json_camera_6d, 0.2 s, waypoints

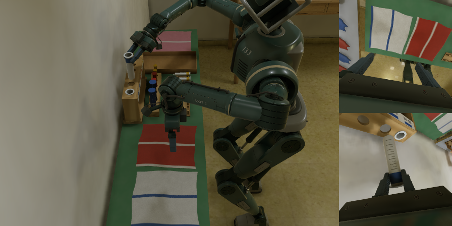R -173 -238 1552, -60 80 -7, 70 48 -54, 30. L 14 75 1209, 4 72 69, 3 -69 72, 110. Base. Camera 1195, -4 -72 -69
{"right": {"position": [-0.173, -0.238, 1.552], "rotation": [0.394, 0.376, 0.839, 0.695, 0.475, -0.539], "gripper": 0.030}, "left": {"position": [0.014, 0.075, 1.209], "rotation": [-0.999, 0.008, 0.051, 0.031, -0.695, 0.719], "gripper": 0.110}, "base": [0.000, 0.000, 0.000]}

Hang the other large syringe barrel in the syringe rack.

{"right": {"position": [-0.179, -0.228, 1.561], "rotation": [0.391, 0.377, 0.839, 0.693, 0.479, -0.538], "gripper": 0.025}, "left": {"position": [0.014, 0.075, 1.209], "rotation": [-0.999, 0.008, 0.051, 0.031, -0.695, 0.718], "gripper": 0.110}, "base": [0.000, 0.000, 0.000]}
